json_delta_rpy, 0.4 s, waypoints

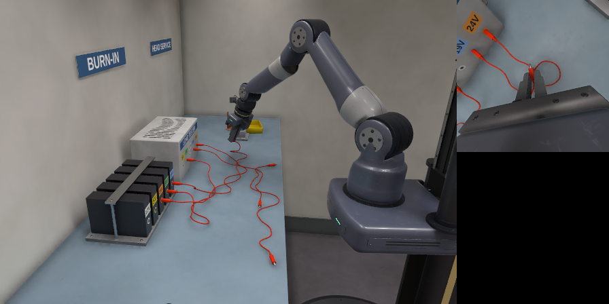R 467 -477 90, 30 -25 -92, -64 -77 0, 9. Camera 446 864 557, 3 -93 -37, -100 -3 1

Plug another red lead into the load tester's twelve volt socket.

{"arm": {"position": {"x": 76.7, "y": 82.2, "z": -0.8}, "rotation": {"roll": 0.2, "pitch": 0.0, "yaw": 25.4}, "grip": 0.00}}
